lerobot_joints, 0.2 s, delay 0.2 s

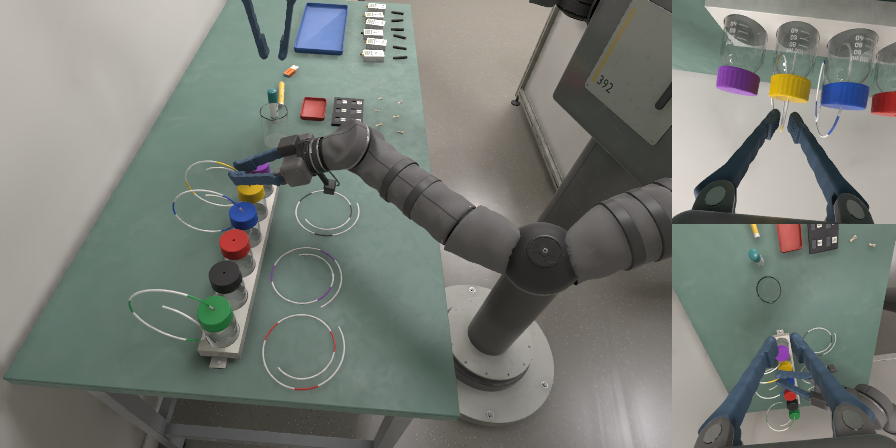R joints 95 37 -76 62 137 -136 4, 650 -334 1093, -1 0 -100, -95 31 0, 20. L joints 62 1 -75 67 22 -52 73, 755 -155 943, 83 -38 -42, 41 91 0, 13. Camera 727 450 1490, -18 -61 -77, -97 24 3
{"right_j1.pos": 94.8, "right_j2.pos": 37.2, "right_j3.pos": -76.1, "right_j4.pos": 62.2, "right_j5.pos": 136.8, "right_j6.pos": -136.3, "right_j7.pos": 3.9, "right_grip.pos": 16, "left_j1.pos": 62.5, "left_j2.pos": 1.3, "left_j3.pos": -74.7, "left_j4.pos": 67.5, "left_j5.pos": 21.8, "left_j6.pos": -52.5, "left_j7.pos": 73.2, "left_grip.pos": 11}

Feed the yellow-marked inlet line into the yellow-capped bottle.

{"right_j1.pos": 94.8, "right_j2.pos": 37.2, "right_j3.pos": -76.1, "right_j4.pos": 62.2, "right_j5.pos": 136.8, "right_j6.pos": -136.3, "right_j7.pos": 3.9, "right_grip.pos": 17, "left_j1.pos": 71.8, "left_j2.pos": -5.6, "left_j3.pos": -72.9, "left_j4.pos": 53.7, "left_j5.pos": 51.6, "left_j6.pos": -61.5, "left_j7.pos": 56.7, "left_grip.pos": 11}
